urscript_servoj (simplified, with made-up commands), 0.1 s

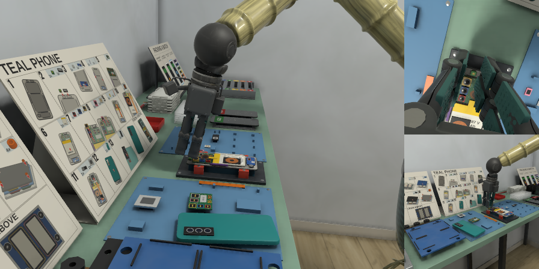R joints 133 0 61 97 -57 -57 59, 648 249 60, 19 7 -98, 36 -93 0, 20. Torso joints 442. Camera 309 859 338, 42 -84 -34, -89 -46 4
servoj([2.3225, -0.0074, 1.0563, 1.6993, -0.9903, -0.9931, 1.0383])
rq_move(209)
set_torso([0.442])

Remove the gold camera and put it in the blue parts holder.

servoj([2.3198, -0.0116, 1.0512, 1.7018, -0.9936, -0.9845, 1.0423])
